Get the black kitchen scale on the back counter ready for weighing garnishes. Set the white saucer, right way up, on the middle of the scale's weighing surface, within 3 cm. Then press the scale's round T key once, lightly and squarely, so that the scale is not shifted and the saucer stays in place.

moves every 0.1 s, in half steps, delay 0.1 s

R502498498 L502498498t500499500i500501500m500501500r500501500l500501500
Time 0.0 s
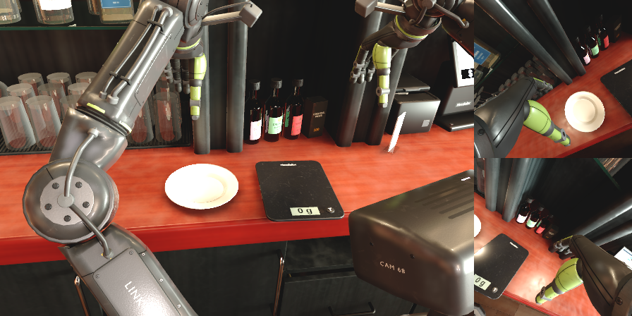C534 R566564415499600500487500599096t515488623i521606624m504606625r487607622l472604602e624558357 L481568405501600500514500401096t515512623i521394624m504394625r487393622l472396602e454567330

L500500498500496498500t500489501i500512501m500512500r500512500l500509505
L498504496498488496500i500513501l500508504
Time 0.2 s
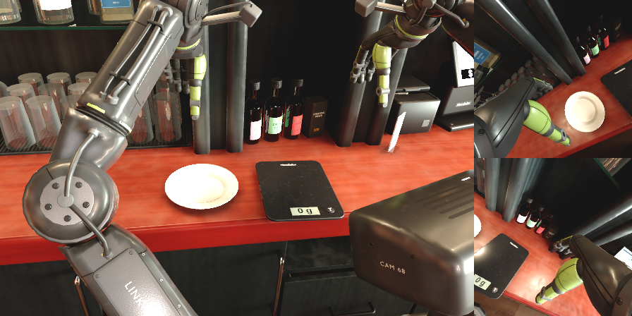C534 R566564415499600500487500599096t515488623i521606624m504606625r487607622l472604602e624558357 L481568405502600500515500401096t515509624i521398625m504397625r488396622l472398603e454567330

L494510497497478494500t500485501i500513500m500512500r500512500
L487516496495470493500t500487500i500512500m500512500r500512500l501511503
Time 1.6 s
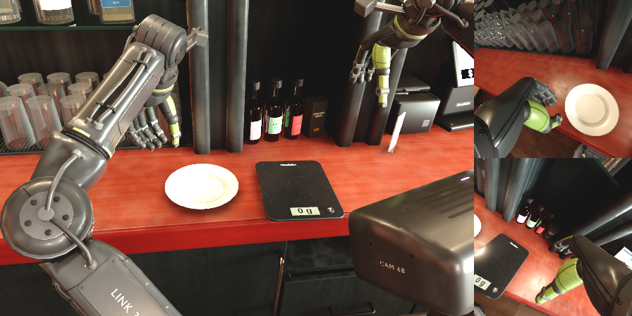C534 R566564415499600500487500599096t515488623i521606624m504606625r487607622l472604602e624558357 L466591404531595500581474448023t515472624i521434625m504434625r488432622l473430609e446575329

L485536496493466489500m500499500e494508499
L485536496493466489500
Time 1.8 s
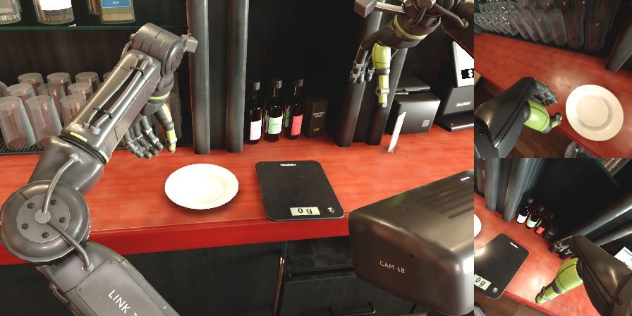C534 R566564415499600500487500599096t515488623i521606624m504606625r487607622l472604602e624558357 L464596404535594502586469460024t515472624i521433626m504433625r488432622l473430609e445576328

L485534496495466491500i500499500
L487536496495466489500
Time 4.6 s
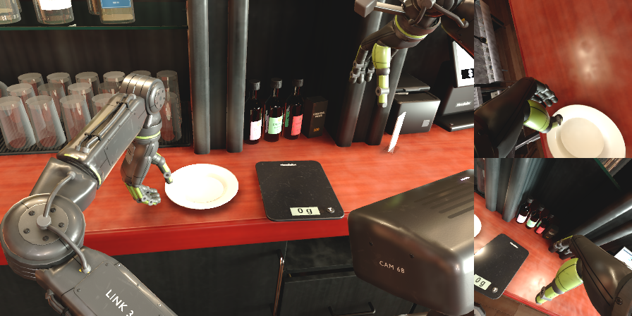C534 R566564415499600500487500599096t515488623i521606624m504606625r487607622l472604602e624558357 L461619405548584525574446539026t515474625i521432626m504433625r488432622l473430609e441584332

L504504503
L504504503
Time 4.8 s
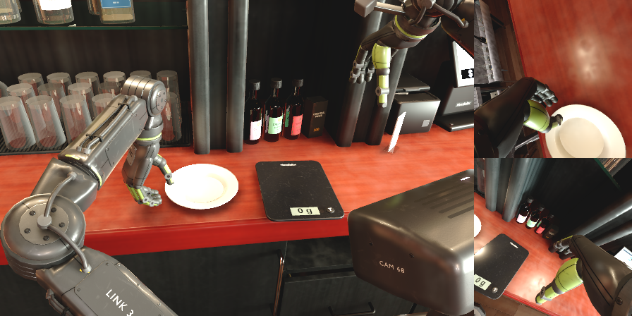C534 R566564415499600500487500599096t515488623i521606624m504606625r487607622l472604602e624558357 L462620406548584525574446539026t515474625i521432626m504433625r488432622l473430609e441584332

L506504503
L506506501
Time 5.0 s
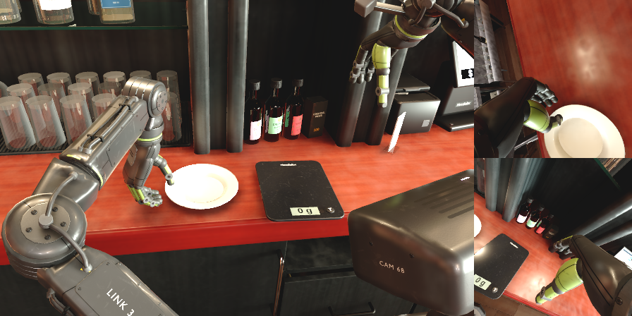C534 R566564415499600500487500599096t515488623i521606624m504606625r487607622l472604602e624558357 L462621406548584525574446539026t515474625i521432626m504433625r488432622l473430609e441585332

L506506501
L504504503
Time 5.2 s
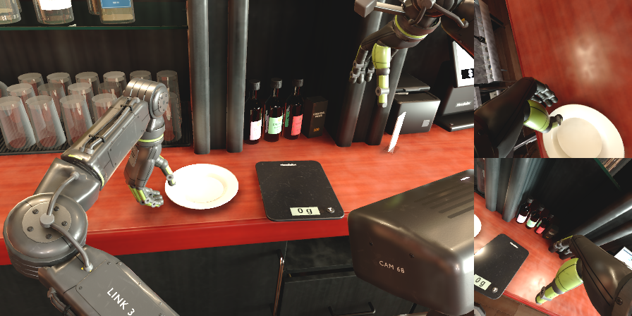C534 R566564415499600500487500599096t515488623i521606624m504606625r487607622l472604602e624558357 L462622407548584525574446539026t515474625i521432626m504433625r488432622l473430609e441585333

L506504503
L506504501
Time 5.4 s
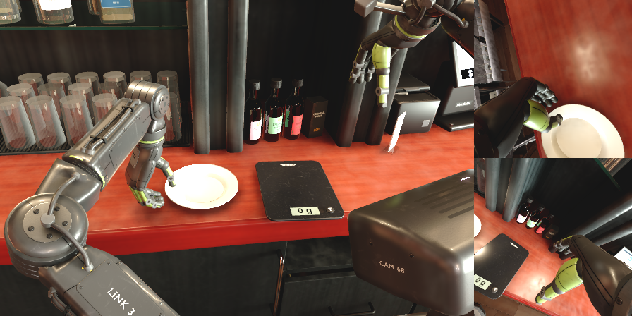C534 R566564415499600500487500599096t515488623i521606624m504606625r487607622l472604602e624558357 L463622407548584525574446539026t515474625i521432626m504433625r488432622l473430609e441585333

L504506500
L502506498
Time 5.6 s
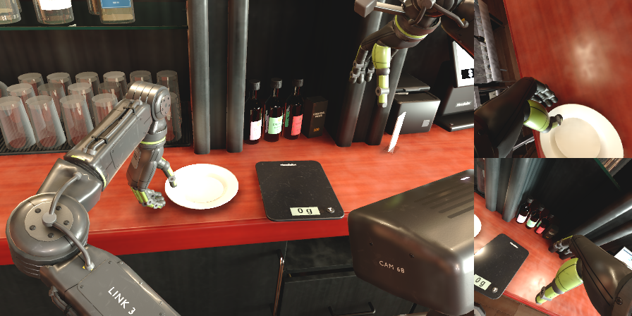C534 R566564415499600500487500599096t515488623i521606624m504606625r487607622l472604602e624558357 L463623407548584525574446539026t515474625i521432626m504433625r488432622l473430609e441585333

L502506498
L502506498
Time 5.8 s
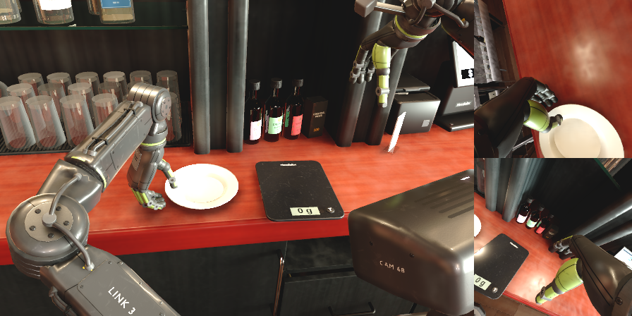C534 R566564415499600500487500599096t515488623i521606624m504606625r487607622l472604602e624558357 L463624407548584525574446539026t515474625i521432626m504433625r488432622l473430609e441586333

L504506498
L504496498
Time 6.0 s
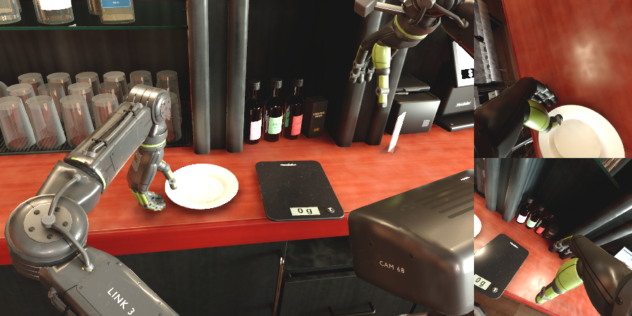C534 R566564415499600500487500599096t515488623i521606624m504606625r487607622l472604602e624558357 L463625407548584526574446539025t515474625i521434625m504434625r488432622l473430609e441586333

L504496500
hold
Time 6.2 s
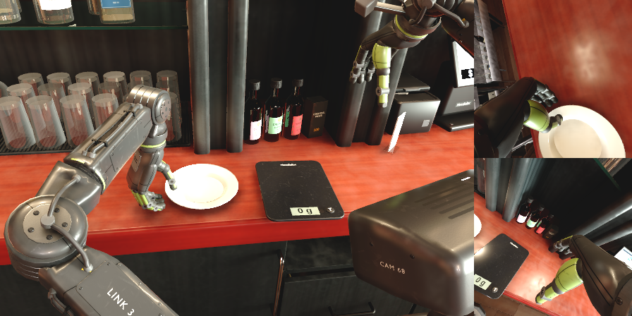C534 R566564415499600500487500599096t515488623i521606624m504606625r487607622l472604602e624558357 L463624407548584525574446539025t515474625i521433626m504433625r488432622l473430609e441586333

hold
hold
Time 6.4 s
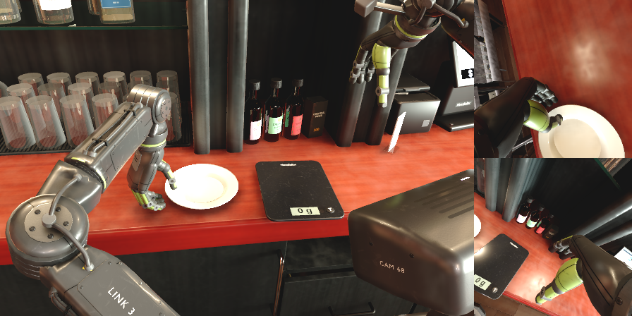C534 R566564415499600500487500599096t515488623i521606624m504606625r487607622l472604602e624558357 L463624408548584525574446539025t515474625i521433625m504433625r488432622l473430609e441586333

hold
L514498502500500498500
L525498509
L530498512i500499500
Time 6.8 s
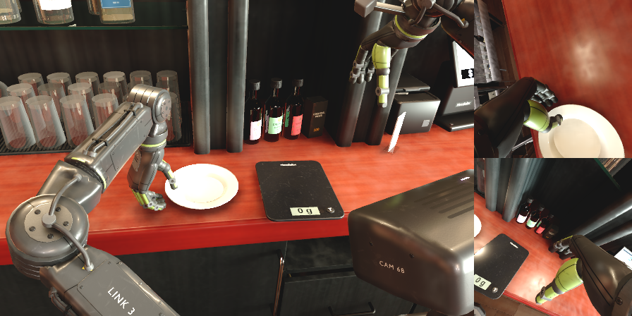C534 R566564415499600500487500599096t515488623i521606624m504606625r487607622l472604602e624558357 L465624408549584525574445539025t515474625i521433625m504433625r488432622l473430609e442586335

L525498509t500494500i500505500m500504500r500505500l500505500
L515500504
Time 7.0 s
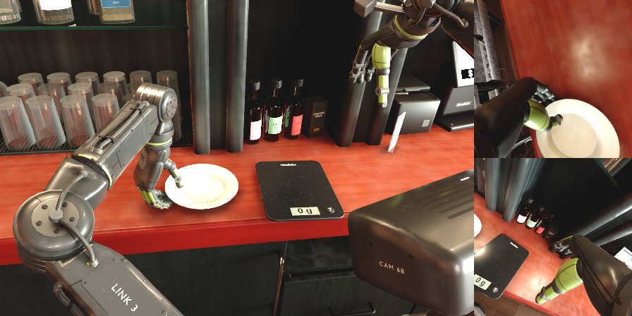C534 R566564415499600500487500599096t515488623i521606624m504606625r487607622l472604602e624558357 L467624410549584525574445539025t515473625i521433625m504433625r488432622l473430609e443585336

L504500500i500505500m500504500r500505500l500505500
L500500496t500497499i500502499m500499500r500501500l500505500
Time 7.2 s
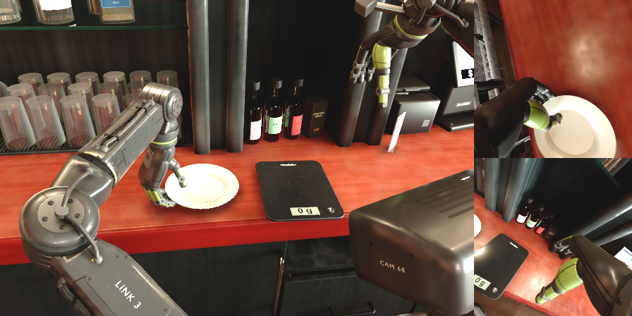C534 R566564415499600500487500599096t515488623i521606624m504606625r487607622l472604602e624558357 L468625410549584525574445539017t515469625i521437626m504436625r488436622l473434609e443585337

L500500496t501491497i500505498m500501499r500502499
Lt502481492i500510496m500503498r500503499
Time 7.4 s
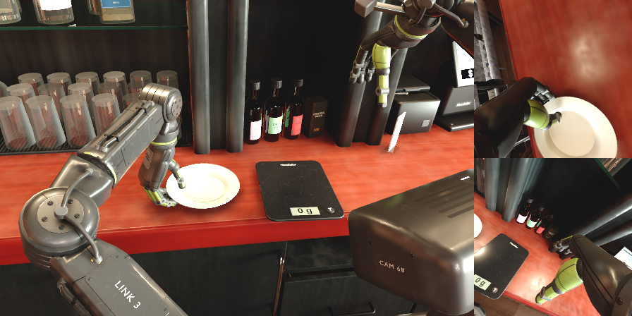C534 R566564415499600500487500599096t515488623i521606624m504606625r487607622l472604602e624558357 L468625410549584525574445539014t515467624i521438625m504438624r488437622l472437609e443585336

Lt503472486i499515494m500506497r500505498
Lt503476488i499514495m500506498
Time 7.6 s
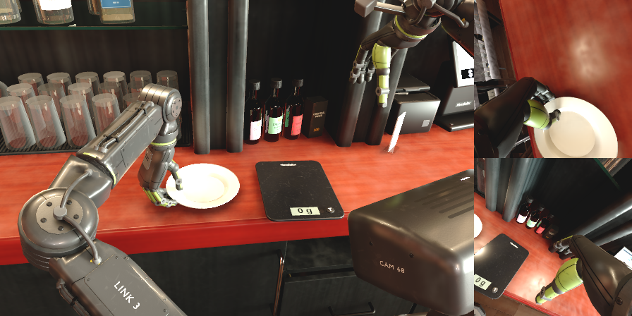C534 R566564415499600500487500599096t515488623i521606624m504606625r487607622l472604602e624558357 L468625410549584525574445539003t516458621i521441624m504439623r487439621l472439609e443586336

L502498498t503479490i499515494m500507498r501504499l500501500
Lt503481491i499516494
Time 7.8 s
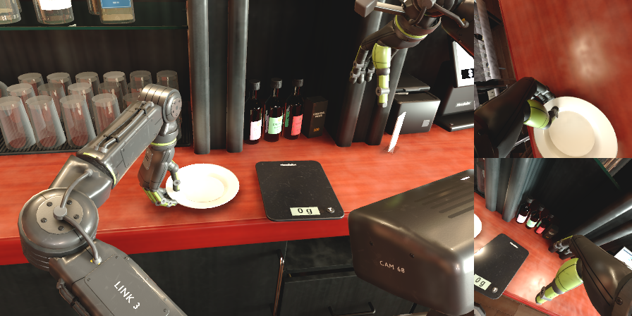C534 R566564415499600500487500599096t515488623i521606624m504606625r487607622l472604602e624558357 L468625410549583525574445539000t516456620i521441624m504440623r487439621l472439609e443586336

Lt503480490i499517493m500508497l500503500
Lt503479490i499518493r500505498
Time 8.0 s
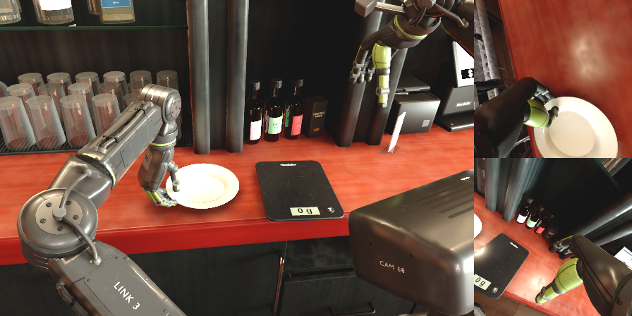C534 R566564415499600500487500599096t515488623i521606624m504606625r487607622l472604602e624558357 L468625410549583525574445539000t516456620i520442624m504440624r488440621l472440609e443586336

Lm501508497
hold
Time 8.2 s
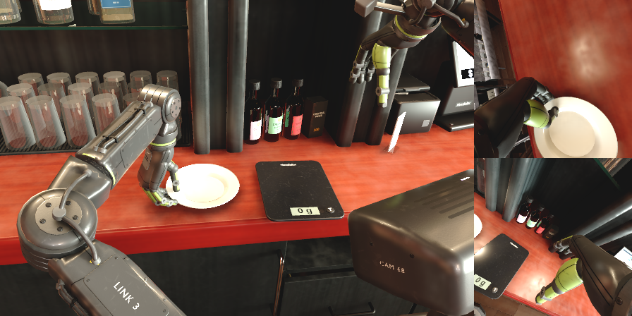C534 R566564415499600500487500599096t515488623i521606624m504606625r487607622l472604602e624558357 L468625410549583525574445539000t515456620i519442624m503441624r488440621l472441609e443586336

hold
L502498498503500496500
L500496498507498489500
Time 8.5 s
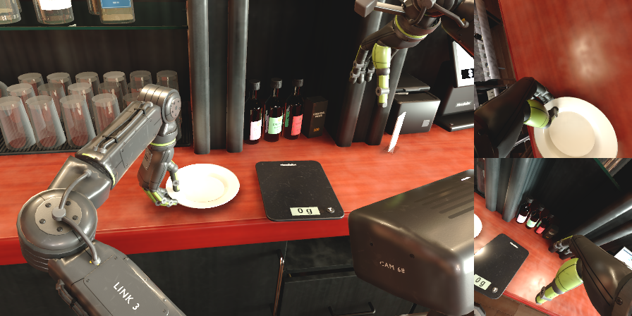C534 R566564415499600500487500599096t515488623i521606624m504606625r487607622l472604602e624558357 L468625410550583526573444539000t515456621i518442624m504441624r487440621l472441609e442586336

L500494498509498479500l500502499
L500494496515500472500
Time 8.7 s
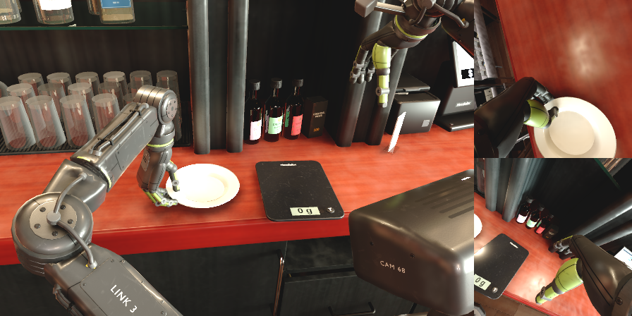C534 R566564415499600500487500599096t515488623i521606624m504606625r487607622l472604602e624558357 L468625410554579529570439537000t515456621i518443624m505441624r487440621l472442609e440588334

L498494496516500470500t504477489i502519492m500508496
L498492496516500468500
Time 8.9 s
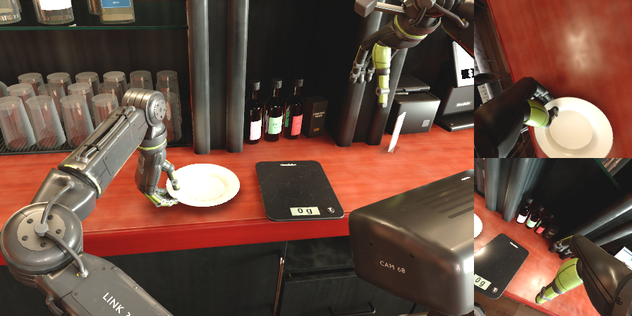C534 R566564415499600500487500599096t515488623i521606624m504606625r487607622l472604602e624558357 L468624410563570533562429533000t515456621i519443624m505442624r487442620l472443608e436591330

L500492496516500466500
L501492496518500467500t502475487i493514494m500508497r500502500l501500500
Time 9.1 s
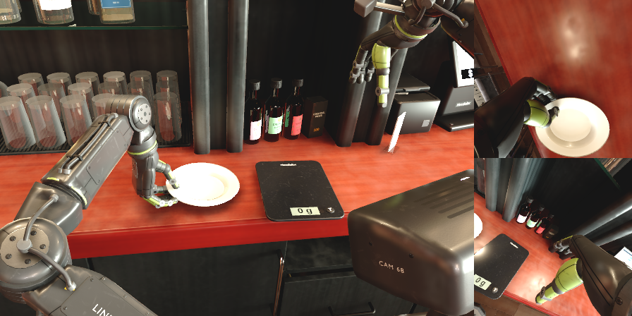C534 R566564415499600500487500599096t515488623i521606624m504606625r487607622l472604602e624558357 L468623410571560537553420528000t517457622i528446624m504442623r488442620l472443608e433595327

L502490498518500467500e478526467
L501488496518500467500
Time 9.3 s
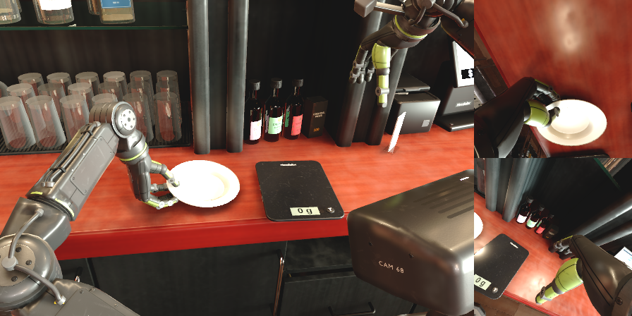C534 R566564415499600500487500599096t515488623i521606624m504606625r487607622l472604602e624558357 L468622410578548541542412523000t516457622i526445624m504443623r487442620l472443608e430598323

L501482496518500467500t504474486i495517492m500508497r501502499
L501476494516500468500
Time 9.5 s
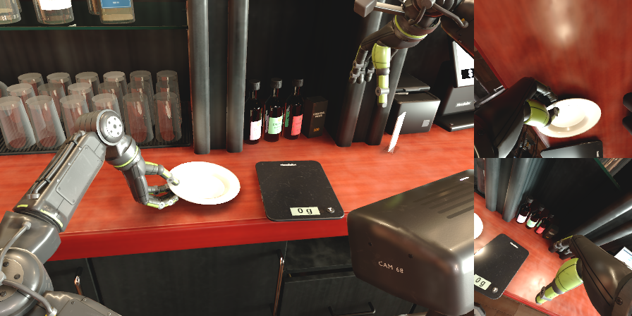C534 R566564415499600500487500599096t515488623i521606624m504606625r487607622l472604602e624558357 L468620410583535544531406517000t515457622i523444624m504443624r487443621l473443608e428602319

L501470490515500472500
L502470484513500474500
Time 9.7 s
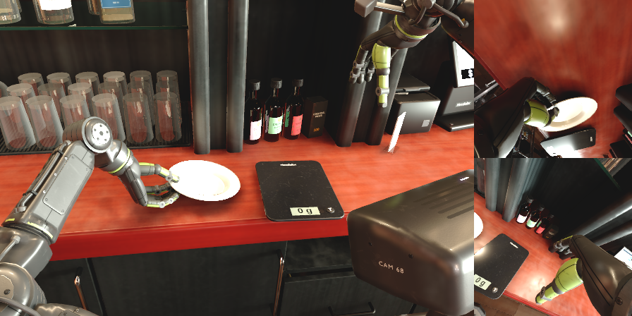C534 R566564415499600500487500599096t515488623i521606624m504606625r487607622l472604602e624558357 L468617410586523545520403511000t515458622i520444624m503443624r488444620l473443608e427604317

L504472483510500481500
L504476487507500489500
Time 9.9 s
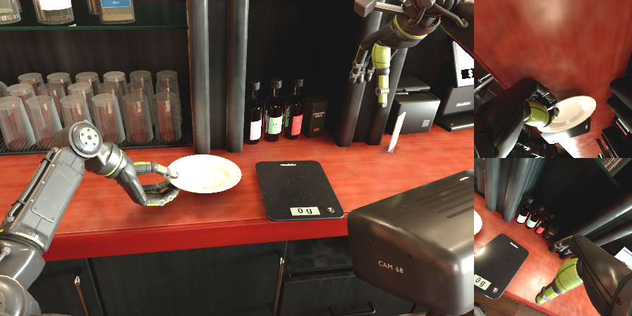C534 R566564415499600500487500599096t515488623i521606624m504606625r487607622l472604602e624558357 L468614408588513546512401507000t515458622i519444624m503444623r488444620l473443608e426606314

L505486491503500496500
L503494496502500498500
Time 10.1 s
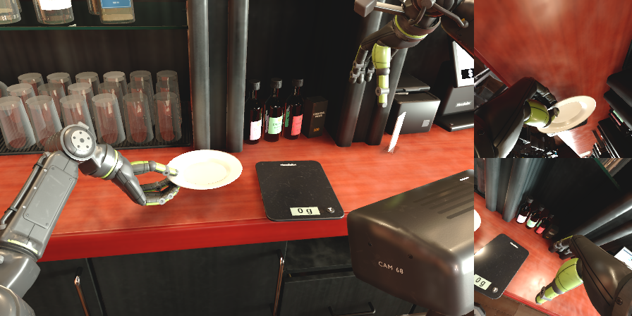C534 R566564415499600500487500599096t515488623i521606624m504606625r487607622l472604602e624558357 L468612407588510546509400505000t515458622i519444624m503444623r488444620l473443608e425606313

hold
hold
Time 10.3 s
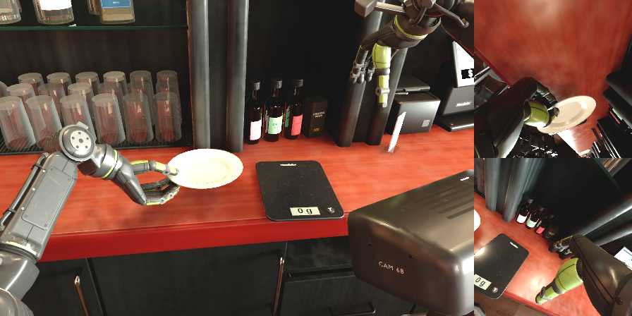C534 R566564415499600500487500599096t515488623i521606624m504606625r487607622l472604602e624558357 L468612407588509547508400504000t515458622i519444624m503444623r488444620l473443608e425607313

hold
hold
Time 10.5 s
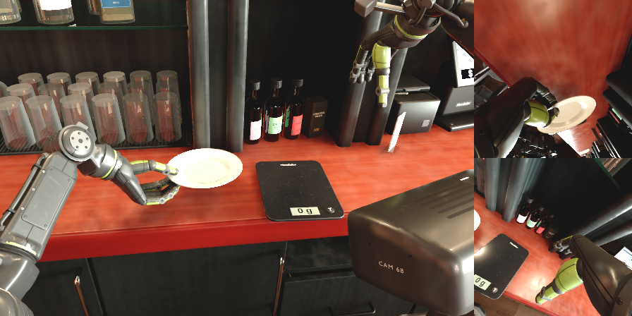C534 R566564415499600500487500599096t515488623i521606624m504606625r487607622l472604602e624558357 L468612407588509547508400504000t515458622i519444624m503444623r488444620l473443608e425607313

L516494496
L533492494
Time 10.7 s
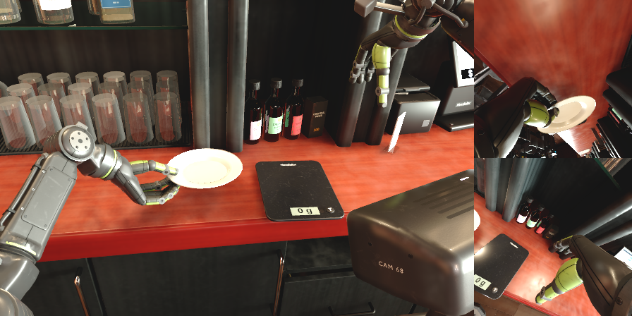C534 R566564415499600500487500599096t515488623i521606624m504606625r487607622l472604602e624558357 L468612407588509547508400505000t515458622i519444624m503444623r488444620l473443608e425607313

L562488492
L584486494
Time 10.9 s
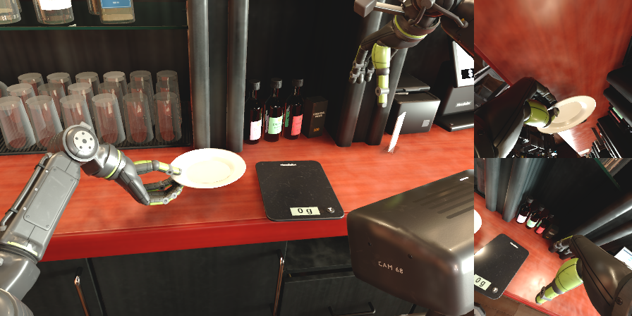C534 R566564415499600500487500599096t515488623i521606624m504606625r487607622l472604602e624558357 L473611406588509547508400505000t515458622i519444624m503444623r488444620l473443608e426606313

L599488500e508480517
L601490505502500498500e513474527
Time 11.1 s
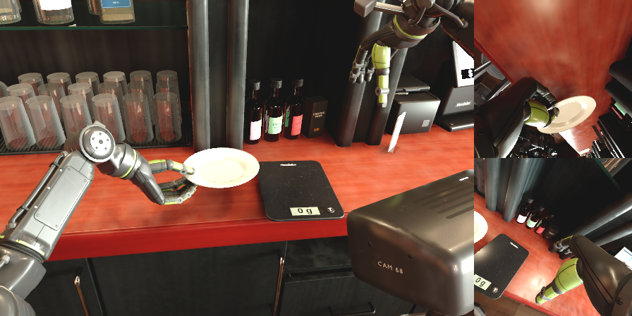C534 R566564415499600500487500599096t515488623i521606624m504606625r487607622l472604602e624558357 L482610406588510547508400505000t515458622i519444624m503444623r488444620l473443608e426604315

L602492509e516474534
L598494512e521472542
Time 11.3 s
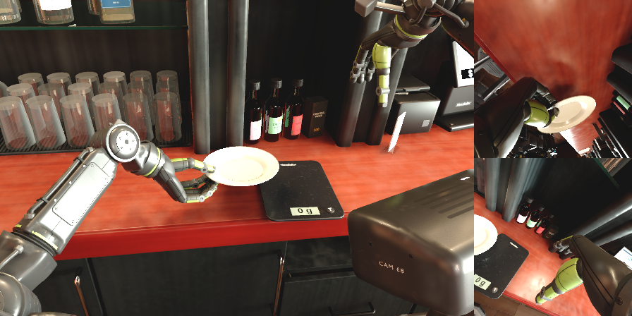C534 R566564415499600500487500599096t515488623i521606624m504606625r487607622l472604602e624558357 L494610407588509547508400504000t515458622i519444624m503444623r488444620l473443608e428601319

L597496514
L595498516
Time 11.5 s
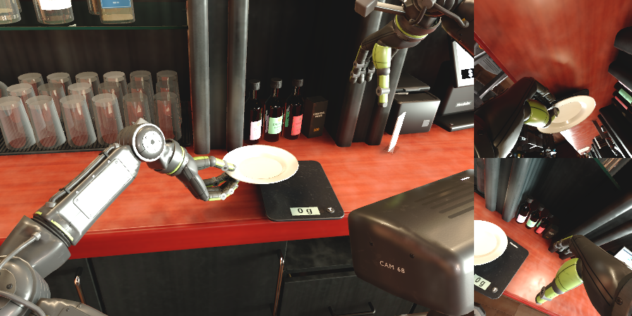C534 R566564415499600500487500599096t515488623i521606624m504606625r487607622l472604602e624558357 L504609409588509547508400504000t515458622i519444624m503444623r488444620l473443608e431598324

L580500514
L562502510
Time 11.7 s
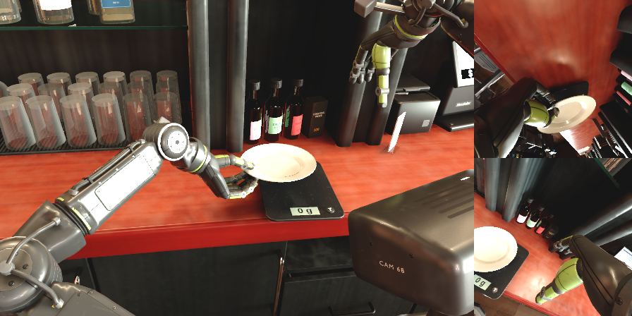C534 R566564415499600500487500599096t515488623i521606624m504606625r487607622l472604602e624558357 L514610411588509547508400504000t515458622i519444624m503444623r488444620l473443608e434595329

L541504505
L524506501
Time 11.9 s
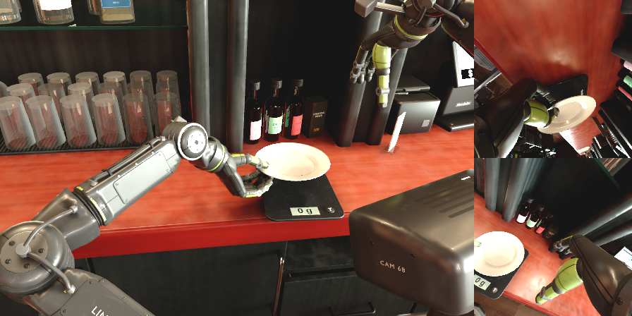C534 R566564415499600500487500599096t515488623i521606624m504606625r487607622l472604602e624558357 L520610412588509547508400504000t515458622i519444624m503444623r488444620l473443608e436594332

L510510501497500506500
L504512500494500513500
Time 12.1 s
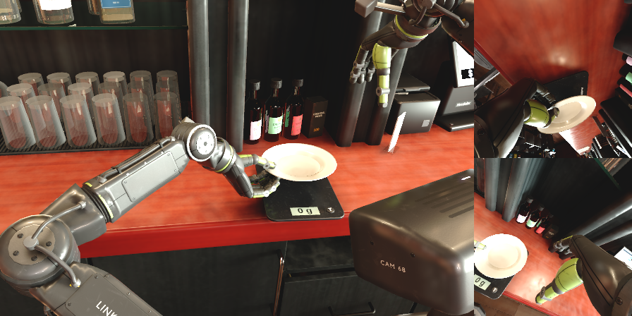C534 R566564415499600500487500599096t515488623i521606624m504606625r487607622l472604602e624558357 L522611413588509547508400505000t515458622i519444624m503444623r488444620l473443608e437593333

L504510498489500522500e524468515
L502508498485500528500t506472486i500519492m501506498
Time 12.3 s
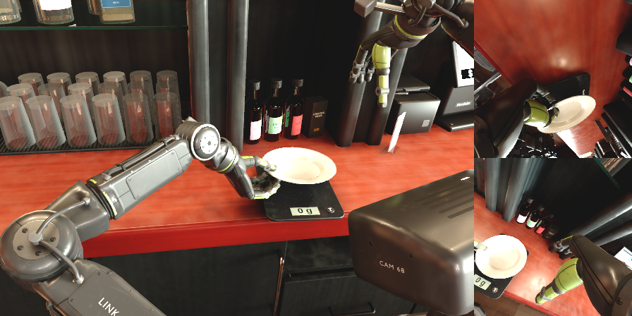C534 R566564415499600500487500599096t515488623i521606624m504606625r487607622l472604602e624558357 L522613413587516546514401508000t515458622i519444624m503444623r488444620l473443608e439590334

L504504500484500532500
L504502500484500532500
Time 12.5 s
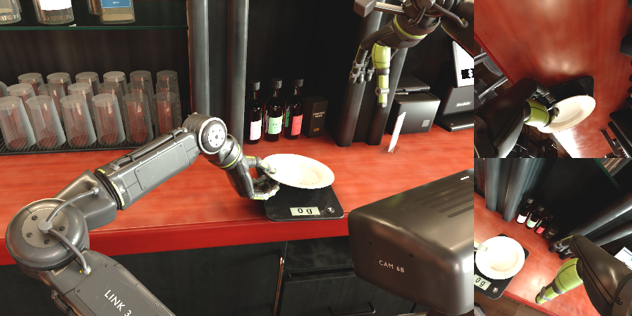C534 R566564415499600500487500599096t515488623i521606624m504606625r487607622l472604602e624558357 L522615413585529545526404514000t516458623i524446624m504443624r488444620l473443608e443586337

L504502500484500532500t504471484i493514493m501507497
L504502500484500532500
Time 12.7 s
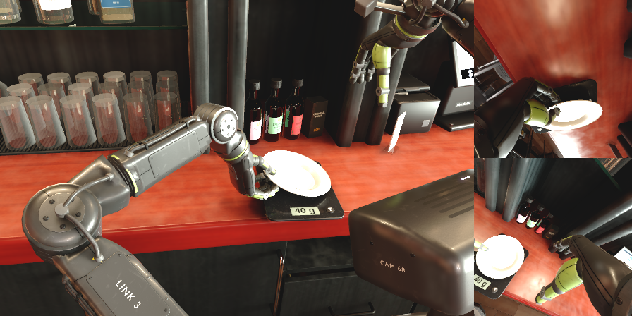C534 R566564415499600500487500599096t515488623i521606624m504606625r487607622l472604602e624558357 L522616413580542542537409520000t517459623i528447624m504443624r488442620l473443608e448582340

L504502500484500532500t503472485i494516492
L504500500484500532500t506473486i500521491m500509496
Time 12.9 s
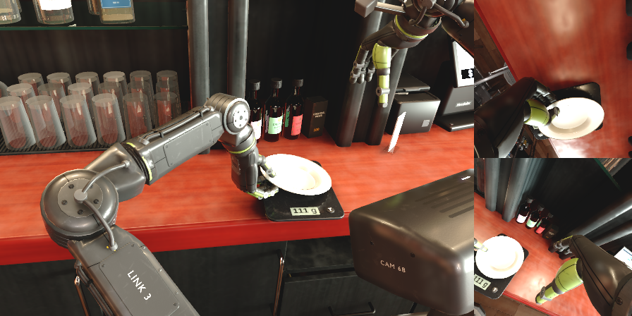C534 R566564415499600500487500599096t515488623i521606624m504606625r487607622l472604602e624558357 L522617413574554539548416525000t515456622i518443625m504443624r488443620l473443608e454578343

L506502499484500532500e564468526
L506502499486500530500t504480491i499517493m500507497
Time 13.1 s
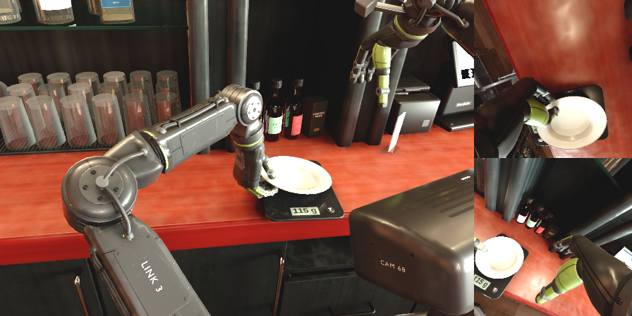C534 R566564415499600500487500599096t515488623i521606624m504606625r487607622l472604602e624558357 L522617413567565535558424531000t516456622i521443625m504443625r488443620l473443608e460575346

L504500498490500519500t501493498i500506498m501503499r500501500
Lt500502500i500499500m501499500r500500499l500499500
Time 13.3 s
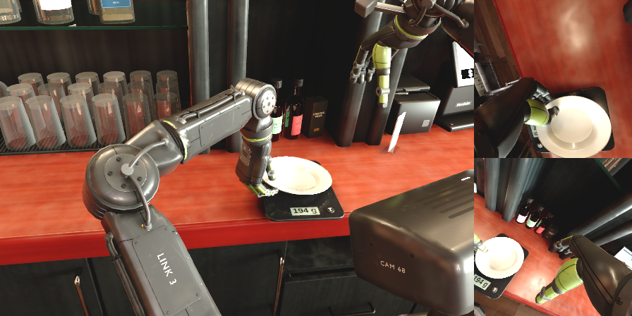C534 R566564415499600500487500599096t515488623i521606624m504606625r487607622l472604602e624558357 L522618413561572532564430533000t516456622i521443626m504443625r488442620l473443608e463573347

L500500498t500503499i499497499m500497499r500498499l500496500
Lt500505500i499496499m500496499r500496499l500494500
